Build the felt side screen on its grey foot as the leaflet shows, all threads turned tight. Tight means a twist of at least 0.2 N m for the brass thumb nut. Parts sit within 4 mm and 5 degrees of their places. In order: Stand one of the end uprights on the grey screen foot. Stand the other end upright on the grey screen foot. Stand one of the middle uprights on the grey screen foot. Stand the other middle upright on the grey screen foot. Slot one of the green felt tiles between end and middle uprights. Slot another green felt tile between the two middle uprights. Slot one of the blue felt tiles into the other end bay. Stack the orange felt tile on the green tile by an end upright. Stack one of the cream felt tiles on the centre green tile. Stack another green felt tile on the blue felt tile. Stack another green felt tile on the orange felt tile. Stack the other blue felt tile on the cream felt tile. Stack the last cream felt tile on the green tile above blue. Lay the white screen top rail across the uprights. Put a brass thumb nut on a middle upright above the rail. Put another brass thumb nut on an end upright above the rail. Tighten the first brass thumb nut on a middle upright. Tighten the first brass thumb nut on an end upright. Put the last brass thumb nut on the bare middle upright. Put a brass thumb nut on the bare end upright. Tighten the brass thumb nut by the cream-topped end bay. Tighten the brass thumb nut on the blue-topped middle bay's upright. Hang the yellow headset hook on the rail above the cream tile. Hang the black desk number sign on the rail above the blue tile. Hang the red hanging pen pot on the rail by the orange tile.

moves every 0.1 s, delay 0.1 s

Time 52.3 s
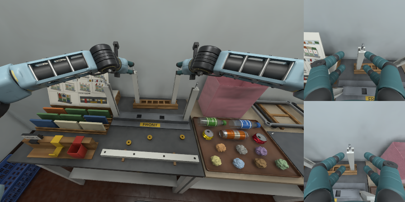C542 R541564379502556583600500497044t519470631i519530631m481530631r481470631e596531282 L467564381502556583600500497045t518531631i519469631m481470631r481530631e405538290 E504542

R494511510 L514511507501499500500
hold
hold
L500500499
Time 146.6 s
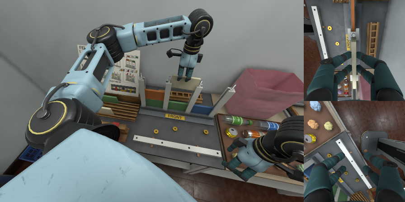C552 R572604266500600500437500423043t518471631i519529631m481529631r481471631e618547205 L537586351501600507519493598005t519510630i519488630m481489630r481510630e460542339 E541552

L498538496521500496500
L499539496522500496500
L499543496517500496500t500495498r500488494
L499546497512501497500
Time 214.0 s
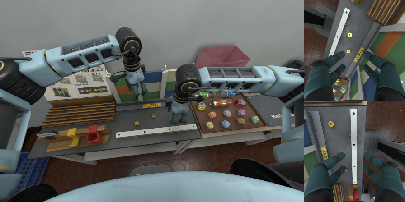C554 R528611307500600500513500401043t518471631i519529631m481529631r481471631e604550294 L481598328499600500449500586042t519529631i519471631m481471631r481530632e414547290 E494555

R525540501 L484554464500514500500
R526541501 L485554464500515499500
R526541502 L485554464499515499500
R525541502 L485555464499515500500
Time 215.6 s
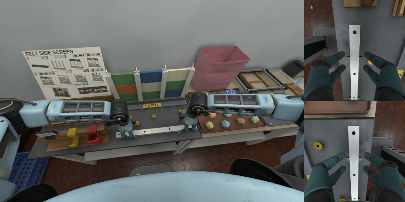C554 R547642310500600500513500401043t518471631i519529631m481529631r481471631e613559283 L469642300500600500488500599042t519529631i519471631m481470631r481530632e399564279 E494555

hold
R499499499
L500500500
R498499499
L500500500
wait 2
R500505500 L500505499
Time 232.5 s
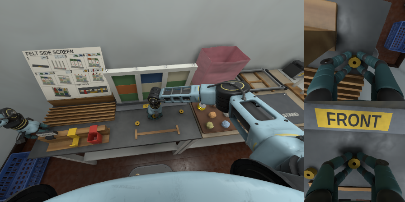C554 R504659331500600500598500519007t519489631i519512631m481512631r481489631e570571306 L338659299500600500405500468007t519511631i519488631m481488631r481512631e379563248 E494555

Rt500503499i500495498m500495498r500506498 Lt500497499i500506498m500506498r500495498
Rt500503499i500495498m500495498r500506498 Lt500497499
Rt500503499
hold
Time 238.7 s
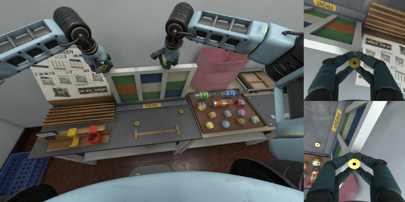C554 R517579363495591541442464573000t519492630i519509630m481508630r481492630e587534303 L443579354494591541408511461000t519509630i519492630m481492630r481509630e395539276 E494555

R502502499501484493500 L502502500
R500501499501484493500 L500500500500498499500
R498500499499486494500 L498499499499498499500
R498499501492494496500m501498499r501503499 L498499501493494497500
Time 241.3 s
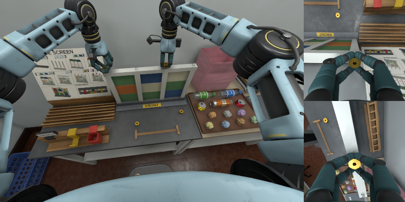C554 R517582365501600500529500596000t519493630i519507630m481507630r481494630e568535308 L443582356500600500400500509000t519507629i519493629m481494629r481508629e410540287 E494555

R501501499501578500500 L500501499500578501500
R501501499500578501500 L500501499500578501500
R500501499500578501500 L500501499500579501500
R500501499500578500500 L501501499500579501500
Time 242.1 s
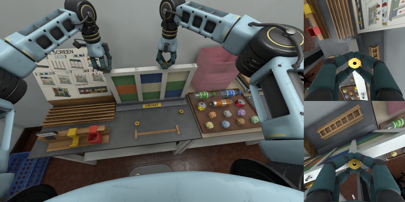C554 R517582365500600500588500452000t519493630i519507630m481507630r481494630e568533308 L443582356500600500530500595000t519507629i519493629m481494629r481508629e410540287 E494555

R501500499500578500500e496495500 L501500499500578500500
R500500498500578500500 L500500499500578500500
R500501498500578500500 L500501499500578500500
R500500498500578500500 L500501499500578500500
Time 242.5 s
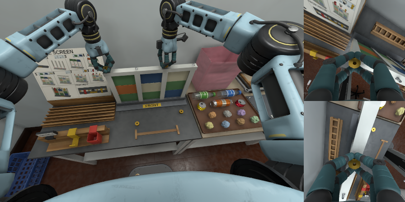C554 R517582365500600500518500402000t519493630i519507630m481507630r481494630e568531308 L443582356500600500593500536000t519507629i519493629m481494629r481508629e410540287 E494555

R500500499500578500500 L500500499500579500500
R500500499500577500500 L500500499500579500500
R500500499500577500500 L500500499500578500500
R501500498500578500500e496494499 L500500499500578500500
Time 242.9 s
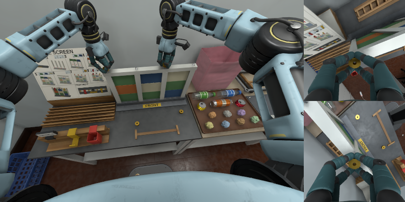C554 R517582365500600500435500424000t519493630i519507630m481507630r481494630e568530307 L443582356500600500586500450000t519507629i519493629m481494629r481508629e410540287 E494555

R501500498500578500500 L500500498500578500500
R501500499500578500500 L501500498500578501500
R500500499500578500500i501495498r500507497 L501500498500578501500
R500500499500565501500 L501500499500565501500
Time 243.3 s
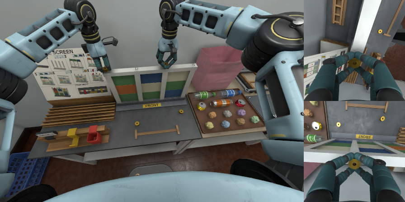C554 R517582365501600500400501502000t519493630i519507630m481507630r481494630e567527307 L443582356500600501515501401000t519507629i519493629m481494629r481508629e410541287 E494555

R500500498500541501500 L500500499499542500500
hold
R501500498500506500500
hold
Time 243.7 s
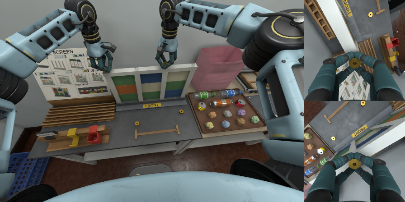C554 R517582365500600500412500547000t519493630i519507630m481507630r481494630e567527306 L443582356500600500469500405000t519507629i519493629m481494629r481508629e410541287 E494555

hold
Rt500503499i500496498m500494497r500505498 Lt500497499r500493498
Rt500501499i500499499m500498499r500502499 Lt499500500i500502499m500501499r500497499
Rt500499500i500501500m500501500r500499500 Lt500505501i500495501m500494501r500504501
Rt500497500i500503500m500503500r500497500 Lt500509502i500491502m500490502r500508502
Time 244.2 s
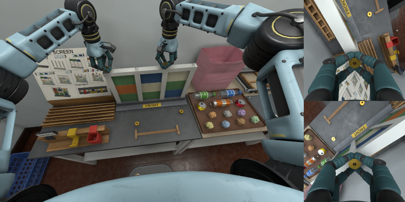C554 R517582365500600500412500547000t519493630i519508630m481508630r481494630e567527306 L443582356500600500468500405000t519508630i519493630m481493629r481508630e410541287 E494555

Rt500495500i500505500m500505500r500495500 Lt500509502i500490502m500489502r500509502
Rt500491501i500509501m500508501r500490501 Lt500508501i500491501m500490502r500509501
Rt500492501i500510501m500509501r500488501 Lt500503500i500496500m500495500r500504500
Rt500495501i500510502m500505501r500489501 Lm500499500
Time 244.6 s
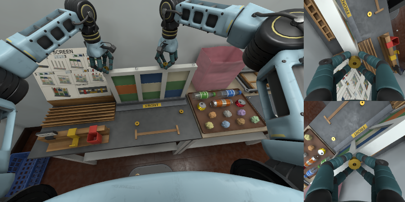C554 R517582365500600500412500547013t519485631i519514630m481515631r481486631e567527306 L443582356500600500468500405018t519517631i519483631m481483631r481517631e410541287 E494555

R500500499500496500500i500503500r500496500 L501500498500496500500
R500500499500476500500r500501500 L501500498500475500500t500499500
R500500499500452500500i500498500 L501500499501451500500
R501499498500434500500r500502500 L500499499501433500500
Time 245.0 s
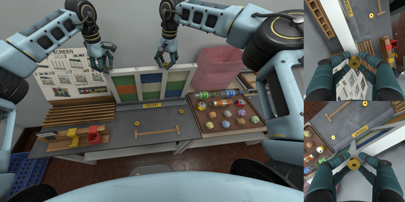C554 R517582365500600500404500526019t519483631i519518631m481517631r481483631e567527307 L443582356500600500491500400017t519517631i519483631m481483631r481517631e411541287 E494555

R501499498500426500500 L500499498501426500500e501497500
R501499498500423500500 L500499498500423500500
R501499499500423500500 L500499498500422500500
R500499499500422500500 L500499499501422500500
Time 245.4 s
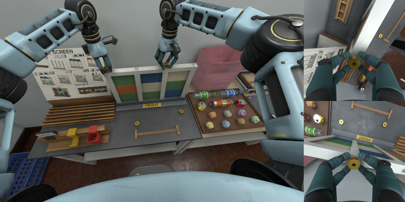C554 R517582365500600500417500444018t519483631i519517631m481517631r481483631e568529307 L443582356500600500570500428017t519516631i519483631m481483631r481517631e410540287 E494555

R500500499500422500500e498502500 L501499499501422500500
R500500498500422500500 L500499499501422500500
R500499498500423500500 L500499498501422500500
R500499498500423500500 L500499498501422500500
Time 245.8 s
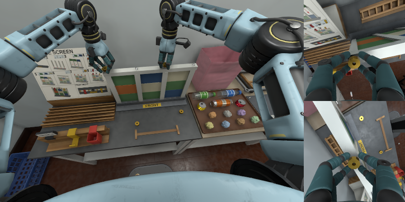C554 R517582365500600500491500400018t519483631i519517631m481517631r481483631e568530307 L443582356500600500600500509017t519516631i519483631m481483631r481517631e410540287 E494555

R501499498500423500500 L501499498500422500500
R501500499500422500500 L501499499500421500500
R501500499500422500500 L501500499500421500500
R501500499500422501500 L500500499501422500500
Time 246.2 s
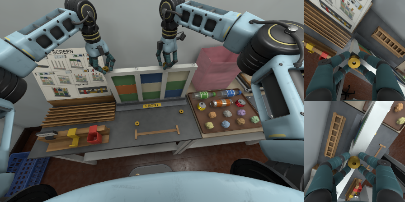C554 R517582365501600500572499430018t519483631i519517631m481517631r481483631e568532308 L443582356500600500555500584017t519516631i519483631m481483631r481517631e411540287 E494555

R500499498500422501500 L500500498501422500500
R500499498500422500500 L500499498501422500500
R500499498501423500500 L501499498500422500500
R500500498500423500500 L501499498500422500500
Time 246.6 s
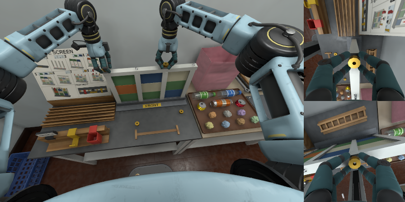C554 R517582365500600500599500512018t519483631i519517631m481517631r481483631e568533308 L443582356499600500469500595017t519516631i519483631m481483631r481517631e410540287 E494555

R501500499500423500500 L501499499500422500500
R501500499500422500500 L500500499501421500500
R501499499500422500500 L500500499501421500500e501497499
R500499498500422500500 L500500498501422500500
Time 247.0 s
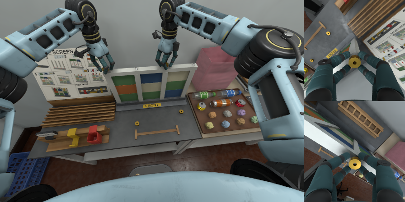C554 R517582365500600500554500584018t519483631i519517631m481517631r481483631e568535308 L443582356499600500406499535017t519516631i519483631m481483631r481517631e410539287 E494555

R500499498500422500500 L500499498500422499500
R500500498500422500500 L500499498500422499500
R501500499500426500500t500505500i500495500m500495500r500505500 L500499498500426499500t500495500i500505500m500505500r500495500
R501500499499447500500e496499500 L500499499500446500500
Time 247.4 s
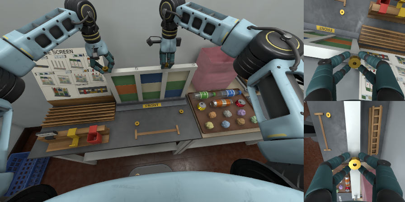C554 R517582365500600500469500595016t519484631i519516631m481516631r481484631e569536308 L443582356500600500413500450016t519516631i519484631m481484631r481516631e410539287 E494555

R501499498499471500500t500505500i500495500m500494500 Lt500495500
R500499498t500505500i500495500m500494500r500505500 Lt500495500i500505500m500505500r500495500
Rt500505500i500495500m500494500r500505500 Lt500495500i500505500m500505500r500495500
Rt500505500i500495500m500499500 Lt500495500r500495500
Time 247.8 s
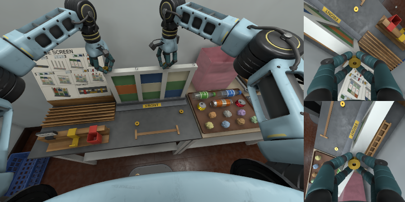C554 R517582365500600500446501584004t519490631i519510631m481511632r481489631e568535308 L443582356500600500429500429004t519509631i519489631m481490631r481511631e411538287 E494555

Rt500505500i500495500r500499500 L501500498t499500500i500499500m500505500r500495500
Rt500501499i500498499m500496498r500502499 Lt500501500i500499500m500500499r500494500
Rt500504498i500493497m500490496r500508497 Lt500496498i500505498m500504498r500495498
Rt500507496i500488493m500484493r500514494 Lt500492497i500512496m500509496r500491496
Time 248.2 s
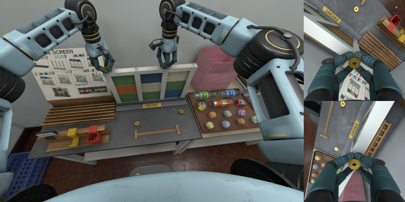C554 R517582365500600500446501584000t519493631i519508631m481509631r481491631e568535308 L443582356500600500429500430003t519509631i519489631m481491631r481508632e410539287 E494555

R500499499501504500500t500506497i500490495m500487495r500512495 L500499498500504500500t500491496i500514494m500512495r500490494
R500499498501525500500t500506497i500490495 L500499498500524500500
R501499498500548500500 L500499498500548500500t500493497i500509496
R501499498500566500500 L500499498500567500500t499492497i500512495m500511495r500489495
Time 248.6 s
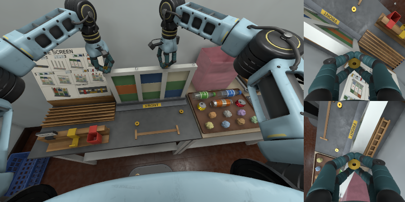C554 R517582365500600500467500594000t519495629i519505630m481504630r481494630e568535308 L443582355500600500415500447000t519506630i519493630m481496630r481505630e410539287 E494555

R501498498500574500500t499505498i500490495m500490495r500510495 L500498498500575500500t499491496i500513493m500511494r500488494
R500498498501577500500t499506497i500489494m500488494r500512494 L501498498500577500500t499492496i500514493m500512494r500487493
R500498498501578500500t499507497i500488494m500487493r500513493 L501498498500578500500
R501498498501578500500i500488494 L501498498500578500500
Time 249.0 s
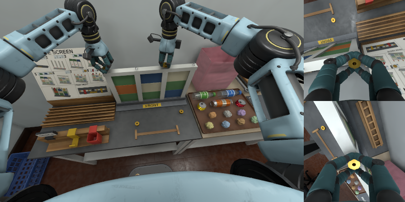C554 R517582365500600500549500587000t519496629i519504629m481504630r481495630e568534308 L443582355500600500405500530000t519503629i519495630m481497629r481505629e410539287 E494555

R501498498500578500500 L501498498500579500500
R501498498500577500500 L500498498500578500500
R500498497500577500500 L500498498500578500500
R500498497501578500500e498496499 L500498498500578500500
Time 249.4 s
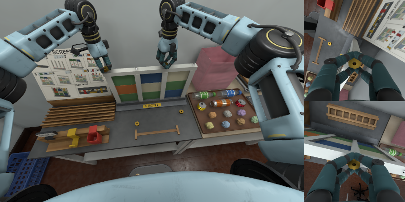C554 R517582365500600499599500517000t519496629i519504629m481504630r481495630e568534308 L443582355500600500464500593000t519503629i519495630m481497629r481505629e410540287 E494555

R500498497501578500500 L501498498500579500500
R501498498501578500500 L501498498500579500500
R501498498500578500500 L501498498500579500500
R501498498500578500500 L500498498500578500500
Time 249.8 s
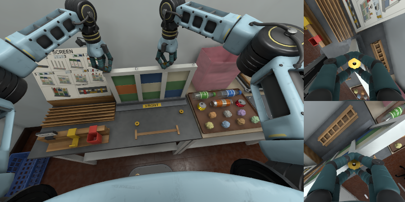C554 R517582365500600500575500434000t519496629i519504629m481504630r481495630e569532307 L443582356500600500551501586000t519503629i519495630m481497629r481505629e411540287 E494555

R500498498500578500500e495494499 L500498498500578500500
R500498498500578500500 L500498497500578500500
R500498498500578500500 L500498497500578500500
R501498498500578500500 L500498498500578500500
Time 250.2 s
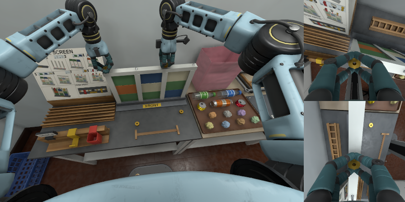C554 R517583365500600500496500400000t519496629i519504629m481504630r481495630e568531307 L443582355499600500599501515000t519503629i519495630m481497629r481505629e410540287 E494555

R501498498500578500500 L500498498500579500500
R501498498500577500500 L500498498500579500500
R500497497500577500500 L501498498500579500500
R500497497500578500500 L501498498500578500500
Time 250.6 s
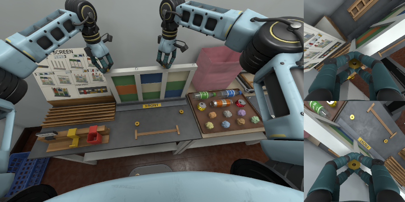C554 R517583365500600500420500440000t519496629i519504629m481504630r481495630e568529307 L443582355499600500573501432000t519503629i519495630m481497629r481505629e410540287 E494555

R501497498500578500500 L501498498499578500500
R501498498500578500500 L500498498499578500500
R501498498500574500500 L500498498499574500500
R501498498500553500500 L500498497500554500500
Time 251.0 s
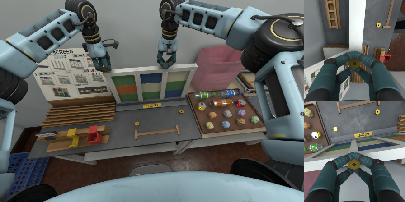C554 R517583365500600500403500524000t519496629i519504629m481504630r481495629e567528306 L443582356500600500494500400000t519503629i519495630m481497629r481505629e410541287 E494555

R501498498501529500500 L500498497500530500500
hold
Rt499504498i500493496m500492496r500508496 L501498498
R500498497500501500500
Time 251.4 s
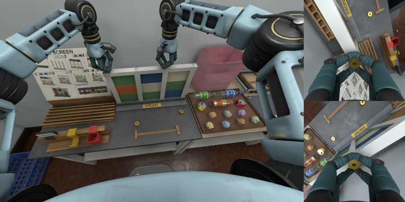C554 R517583365500600500412500547000t519496629i519504629m481504630r481495630e568528306 L443582355500600500468500405000t519503629i519495630m481497629r481505629e410541287 E494555

hold
R500498498
hold
hold
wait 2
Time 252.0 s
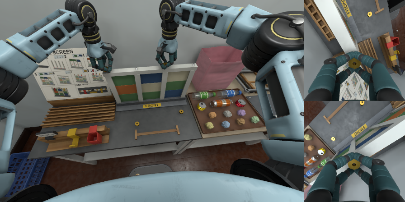C554 R517583365500600500412500547000t519496629i519504629m481504630r481495630e567528306 L443582355500600500468500405000t519503629i519495630m481497629r481505629e410541287 E494555

hold
R501496497 L500497497
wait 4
Rt499503499i500494497m500493497r500507497 Lt499494497i500511494m500509495r500490495
Rt499497500i500501499m500501499r500500499 Lt499502499i500502498m500500498r500498498
Rt499490501i500509501m500509501r500492501 Lt499510501i500492501m500490501r500508501
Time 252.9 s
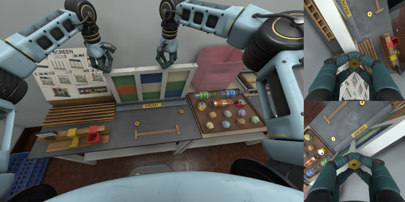C554 R517582365500600500412500547000t519495630i519504630m481504630r481495630e568527306 L443582355500600500468500405000t519503629i519495630m481497629r481505629e410541287 E494555

Rt499489501i500512501m500512501r500489501 Lt499513502i500489502m500487502r500512502
Rt500489501i500512501m500512501r500489501 Lt499513502i500488502m500486502r500512502
Rt500494501i500508501m500509501r500491501 Li500491501m500489502r500509501
Rt500498501i500503501m500503501r500497501 Lt500502500i500497500m500496500r500503500
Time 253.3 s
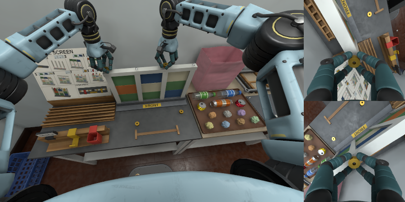C554 R517582365500600500412500548016t518484631i519516631m481515631r481484631e567527307 L443582355500600500468500405016t518517631i519485631m481484631r481515631e410541287 E494555

Lm500500501
R500500498500487500500t500501500i500499500m500499500r500501500 L501499499500487500500m500502500
R501500498500463500500e498501500 L501499498500463500500i500501500
R501499498500441500500 L501499498501441500500
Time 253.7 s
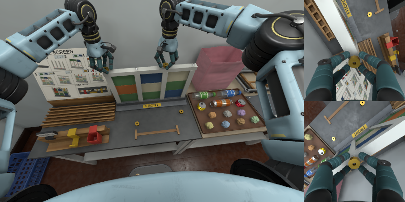C554 R517582365500600500409500541018t518483631i519517631m481517632r481483631e567527306 L443582355500600500475500403018t518517631i519483631m481483631r481517631e410540287 E494555

R501499498500429500500 L500499498501428500500
R500499498500424500500 L500499499501424500500
R500500499500423500500 L500499499500422500500
R500500499500422500500 L500500499500422500500e503498501
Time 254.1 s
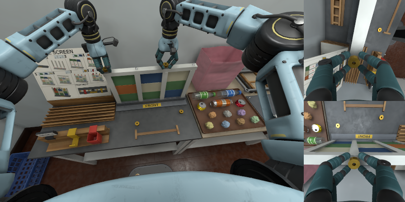C554 R517582365500600500407500464017t518483631i519517631m481517631r481483631e568529307 L443582356499600500552500415018t518517631i519483631m481483631r481517631e410540287 E494555

R501500499500422500500 L500500498501422500500
R501500498500422500500 L500499498501422500500
R500499498500422500500 L500499498501422500500
R500499498500422500500 L501499498501422500500
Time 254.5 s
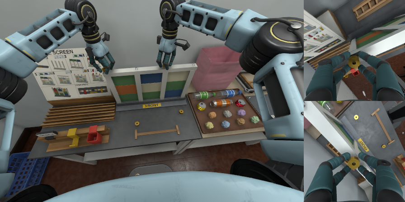C554 R517582365500600500470500405017t518483631i519517631m481517631r481483631e568531307 L443582355500600500599500487018t518517631i519483631m481483631r481517631e410540287 E494555

R500499498500423500500 L501499499501422500500
R501500499501423500500 L500500499500422500500
R501500499501422500500 L500500499500422500500
R501500498500422500500 L500500498500422500500
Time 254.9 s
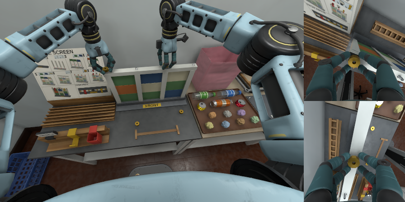C554 R517582365500600500555500416017t518483631i519517631m481517631r481483631e568532308 L443582356500600500572500569018t518517631i519483631m481483631r481517631e410540287 E494555

R500499498500422500500 L501499498501421500500
R500499498500422500500 L500499498501421500500e501498500
R500499499500422500500 L500499498501422500500
R501500499500422500500e498502500 L500499499500422500500
